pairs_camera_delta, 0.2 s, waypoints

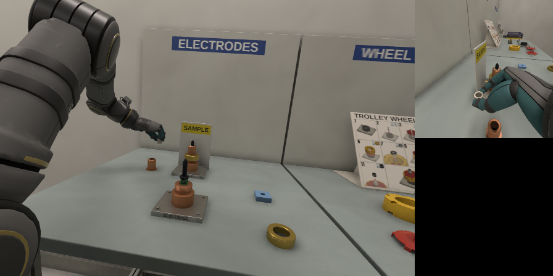R -176 3 675, 13 59 80, 98 7 -21, 5, tips 13 27 105, 13 52 106, 5 37 56. Base. Camera 1087, 9 -98 -17

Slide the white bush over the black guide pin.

position x=+23 y=-2 z=-72 rotation rx=-1.3 ry=+7.3 rz=+1.5 grip=-5 thumb thumb_x=+1 thumb_y=+7 thumb_z=-2 index index_x=+0 index_y=-6 index_z=-2 middle middle_x=+0 middle_y=+0 middle_z=+0
